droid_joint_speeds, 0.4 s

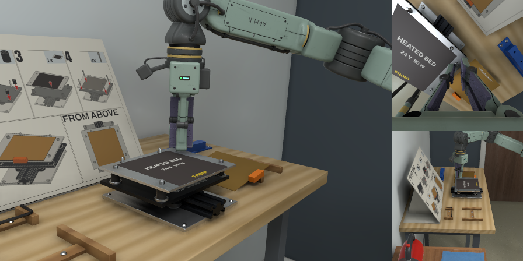R joints -16 106 -83 79 -75 100 17, 534 485 85, 0 0 -100, 99 -16 0, 13. Torso joints 584. Base. Camera -159 628 259, 95 -24 -21, -23 -97 5

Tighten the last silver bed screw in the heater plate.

[-0.02, -0.10, 0.11, -0.04, -0.12, 0.09, -2.26, 0.89, 0.000, 0.000, 0.000, 0.000]
